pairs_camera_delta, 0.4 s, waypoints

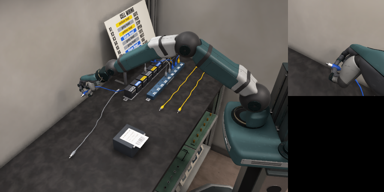R -294 -8 1322, -30 82 49, -80 -50 35, 2, tips 18 33 107, 19 55 109, 6 45 63. Base. Camera 1027, 0 -77 -63

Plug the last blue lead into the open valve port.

position x=+34 y=-75 z=-33 rotation rx=+22.4 ry=-10.7 rz=-12.5 grip=-2 thumb thumb_x=+1 thumb_y=+14 thumb_z=-10 index index_x=+4 index_y=-19 index_z=-13 middle middle_x=+0 middle_y=-1 middle_z=+1 | base forward=+0 left=+0 turn_left=+0.0
